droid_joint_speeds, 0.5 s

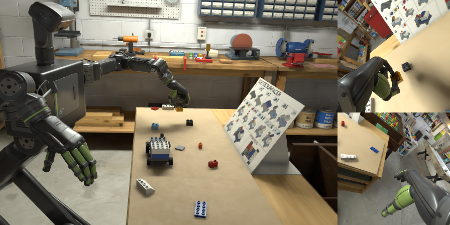R joints 95 100 -68 123 -91 79 -156, 354 -420 188, 0 0 -100, 100 0 0, 96, tips 15 -12 123, 21 106 124, 4 106 125, -13 107 122, -28 104 102. L joints 91 87 -86 117 62 -72 57, 440 430 90, 0 0 -100, -92 -38 0, 8, tips 18 -31 107, 18 -62 108, 6 -44 65, -10 -42 57, -22 -41 52. Torso joints 323. Base. Camera 710 -975 563, -21 92 -33, 97 24 5

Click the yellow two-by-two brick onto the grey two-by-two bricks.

[0.00, 0.00, 0.00, 0.00, 0.00, 0.00, 0.00, 0.00, 0.000, 0.000, 0.000, 0.000, 0.000, 0.000, 0.000, 0.000, 0.000, 0.000, 0.000, 0.000, 0.000, 0.000, 0.000, 0.36, -0.65, -0.24, 0.29, -0.01, -0.48, 0.76, 1.00, 0.001, -0.007, -0.003, 0.001, 0.006, -0.003, 0.000, -0.001, -0.002, 0.000, 0.000, 0.000, 0.000, 0.000, 0.000, 0.000, 0.000, 0.000, 0.000]
